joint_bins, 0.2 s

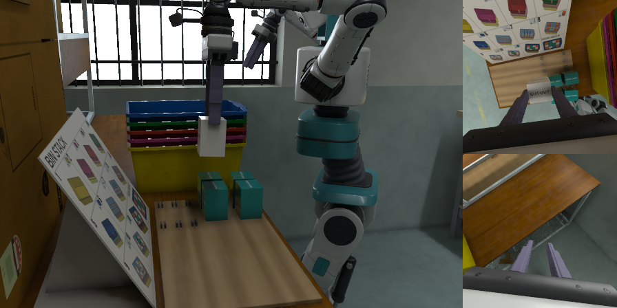R joints 145 73 -106 115 106 -94 57, 425 -327 1209, 45 9 -89, -20 -96 -20, 38. L joints 33 135 -36 97 -58 89 9, 228 605 1161, 1 9 -100, 47 -88 -7, 59. Torso joints 387. Base. Camera -95 1447 1330, 30 -91 -27, -95 -32 2

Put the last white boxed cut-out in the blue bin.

128 128 128 128 128 128 128 75 117 120 167 141 130 138 93 107 128 128 128 128
